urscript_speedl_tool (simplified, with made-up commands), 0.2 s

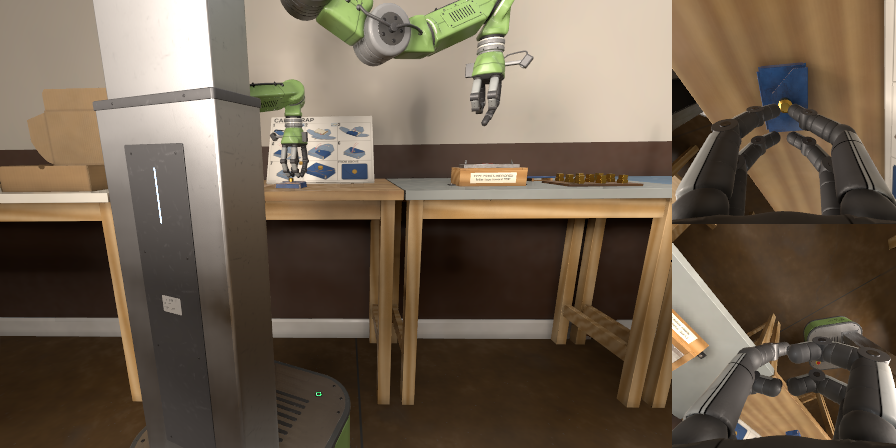R 371 -81 832, 0 100 0, -52 0 -85, 0, tips 1 0 147, 18 11 109, -18 11 109, -18 -11 108. L -140 60 1106, 0 100 0, 40 0 92, 8, tips 19 12 147, 18 -12 146, -18 -12 146, -18 12 147. Base. Camera 909, 0 21 98, 100 1 0

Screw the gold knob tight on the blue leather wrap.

right: speedl(in_tool([0.000, 0.000, 0.000, 0.00, 0.00, 0.00]), a=5)
right: rq_move(255)
right: set_thumb([0.000, 0.000, 0.000])
right: set_index([0.000, 0.000, 0.000])
right: set_middle([0.000, 0.000, 0.000])
right: set_ring([0.000, 0.000, 0.000])
left: speedl(in_tool([0.008, 0.036, 0.001, -0.01, 0.00, -2.03]), a=5)
left: rq_move(238)
left: set_thumb([0.000, 0.007, 0.004])
left: set_index([0.000, 0.000, 0.000])
left: set_middle([0.000, 0.000, 0.000])
left: set_ring([0.000, 0.000, 0.000])
set_base([0.000, 0.000, 0.00])
